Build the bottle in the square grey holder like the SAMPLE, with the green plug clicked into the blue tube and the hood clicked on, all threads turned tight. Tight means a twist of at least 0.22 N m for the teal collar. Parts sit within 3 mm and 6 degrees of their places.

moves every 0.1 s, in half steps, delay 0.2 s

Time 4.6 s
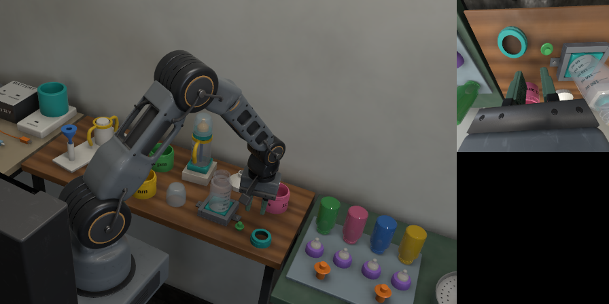C535 R538729513500600500402500522029e490619477

R476516499498476501500
R487512500498486501500
R494508499500494500500
hold
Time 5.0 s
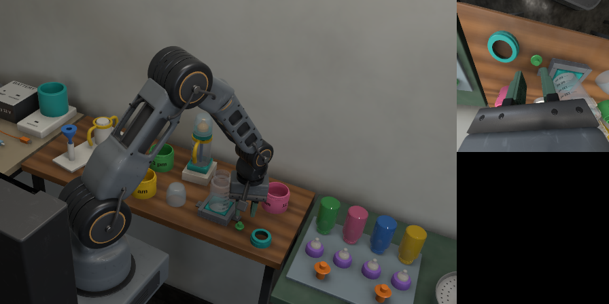C535 R532732512500600500400500501029e487617477

hold
hold
hold
R500496500500492500500
R502490499500484500500
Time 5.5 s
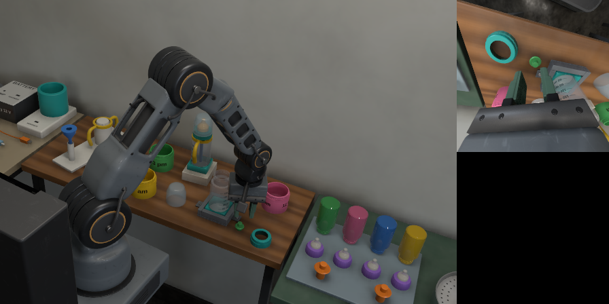C535 R531732512500600500400500500029e487618477

R502484499500476500500
R502480496500468500500
R502484493500464500500
R501490492500464500500
